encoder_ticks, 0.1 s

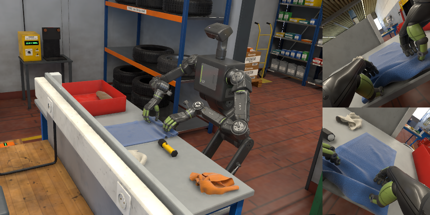R joints 45 35 -60 118 31 -85 70, 446 -78 878, -8 18 -98, 100 0 -8, 36, tips 15 21 124, 21 72 125, 4 72 125, -13 73 122, -28 75 110. L joints 32 39 -71 130 -15 -76 82, 426 70 877, 40 -18 -90, -91 0 -41, 40, tips 15 -19 124, 21 -74 125, 4 -74 125, -12 -75 122, -28 -77 109. Torso joints 431. Base. Camera 1439 1481 1670, -52 -78 -36, -84 53 8
2555,2447,1367,3396,2398,1080,2843,36,15,21,124,21,72,125,4,72,125,-13,73,122,-28,75,110,2411,2493,1240,3523,1880,1180,2983,40,15,-19,124,21,-74,125,4,-74,125,-12,-75,122,-28,-77,109,431,0,0,2048

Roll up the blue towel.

2545,2454,1359,3415,2359,1089,2854,37,15,21,124,21,73,125,4,72,125,-13,73,122,-28,75,110,2381,2496,1204,3520,1737,1192,3024,35,15,-25,124,21,-72,125,4,-73,125,-12,-70,122,-28,-71,109,430,0,0,2048
